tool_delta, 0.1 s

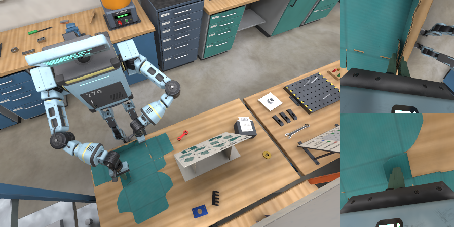R -335 1115 166, 15 93 -34, -92 1 -39, 0. L -255 1099 409, -11 99 -6, -47 0 88, 7. Base. Camera 1151, -3 87 49, 100 4 0

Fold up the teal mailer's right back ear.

R499503501500500500500 L500500500500499501497 B500500500
